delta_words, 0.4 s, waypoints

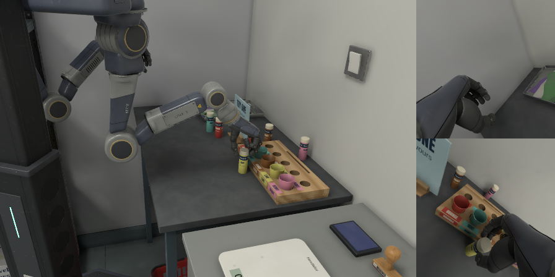R 131 511 959, 0 100 0, 96 0 28, 33, tips 15 22 124, 23 71 125, 6 70 125, -10 40 66, -21 39 59. L -249 339 1373, 31 89 34, -20 41 -89, 28, tips 15 -25 125, 21 -68 126, 4 -68 125, -12 -69 121, -27 -71 109. Base. Camera 1451, 1 44 90, 100 -3 0

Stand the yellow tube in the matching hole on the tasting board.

R right 0 close 22t500506500i500492500m500495500r500500500l501500500 L right 0 open 1t499501500i500500500m500500500r500500500l500500500 B501500500
